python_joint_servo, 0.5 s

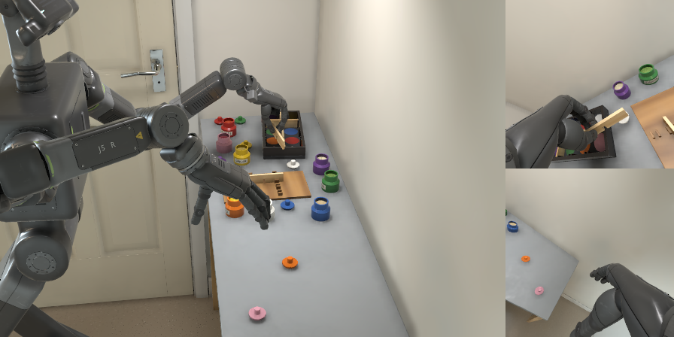R joints 3 119 14 124 98 -58 44, 382 -327 339, 0 0 -100, 100 0 0, 96, tips 15 -12 123, 21 106 124, 4 106 125, -13 107 122, -28 104 102. L joints 29 30 3 96 20 -84 12, 543 411 107, 8 3 -100, -97 -24 -8, 1, tips 14 -39 124, 24 -55 126, 6 -56 125, -10 -42 56, -22 -42 51. Torso joints 345. Base. Camera 360 -1267 1030, 6 84 -53, 100 -7 -1
right.servo_j([0.060, 2.070, 0.251, 2.169, 1.717, -1.020, 0.769])
right.gripper.move(0.096)
right.move_thumb(0.015, -0.012, 0.123)
right.move_index(0.021, 0.106, 0.124)
right.move_middle(0.004, 0.106, 0.125)
right.move_ring(-0.013, 0.107, 0.122)
right.move_little(-0.028, 0.104, 0.102)
left.servo_j([0.500, 0.525, 0.046, 1.674, 0.352, -1.463, 0.212])
left.gripper.move(0.001)
left.move_thumb(0.014, -0.039, 0.124)
left.move_index(0.024, -0.055, 0.126)
left.move_middle(0.006, -0.056, 0.125)
left.move_ring(-0.010, -0.042, 0.056)
left.move_little(-0.022, -0.042, 0.051)
torso.move(0.345)
base.move(0.000, 0.000, 0.000)

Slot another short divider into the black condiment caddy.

left.servo_j([0.570, 0.451, 0.051, 1.596, 0.034, -1.552, 0.470])
left.gripper.move(0.000)
left.move_thumb(0.016, -0.052, 0.119)
left.move_index(0.022, -0.048, 0.123)
left.move_middle(0.006, -0.051, 0.122)
left.move_little(-0.022, -0.042, 0.050)
